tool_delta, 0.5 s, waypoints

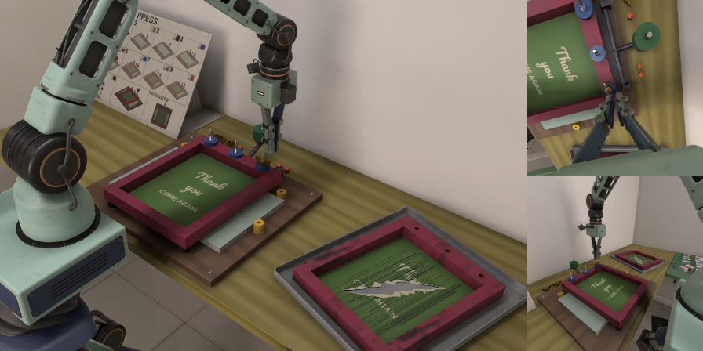R 41 687 1140, 1 100 1, 63 -1 78, 7. Base. Camera 1621, 2 56 83, 100 -3 0

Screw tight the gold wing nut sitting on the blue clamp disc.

R514487499500500500524 B500500500
